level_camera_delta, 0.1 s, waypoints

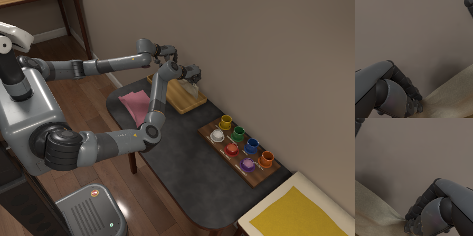R 120 847 1043, 29 93 22, 75 -37 55, 0, tips 16 33 125, 24 49 124, 6 49 125, -14 43 56. L 16 845 1188, 30 93 21, -75 37 -55, 0, tips 17 -37 124, 24 -51 125, 6 -49 125, -14 -42 56. Base. Camera 965, 3 74 68, 100 -4 0

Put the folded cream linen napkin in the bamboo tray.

R474540481490500514500t502521493i499492497m500492495r500499501 L474540481491500514501t501482494i499510496m500508496r500500500 B500500500
